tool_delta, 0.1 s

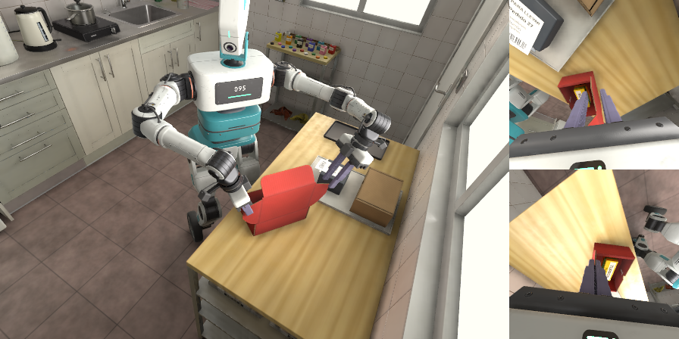R 42 755 597, 33 93 17, -41 -3 91, 2. L 330 717 720, -36 93 -11, 35 2 -94, 30. Base. Camera 932, 6 69 72, 100 -8 0

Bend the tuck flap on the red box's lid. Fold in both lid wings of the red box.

R500500500500500500502 L501498522497500496496 B500500500
